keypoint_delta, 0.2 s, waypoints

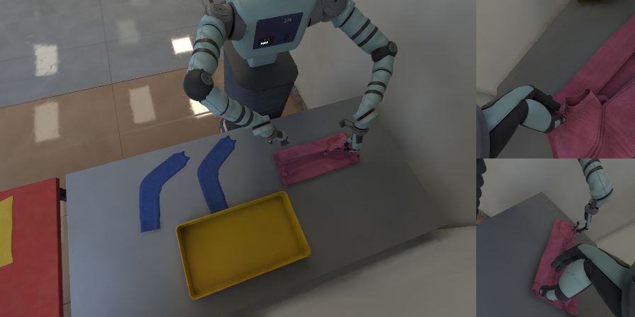R 215 895 459, 0 100 0, 100 0 5, 37, tips 13 15 104, 18 64 105, 3 65 105. L 555 930 460, -8 97 23, -32 -25 91, 0, tips 15 -36 103, 19 -48 105, 4 -43 103. Base. Camera 998, 4 92 39, 100 -4 0

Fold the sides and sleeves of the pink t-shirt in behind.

R500500500495500499504500500t500500500i500500500m500499500 L505519489498498509500501501t502474486i497521490m500506497 B500500500
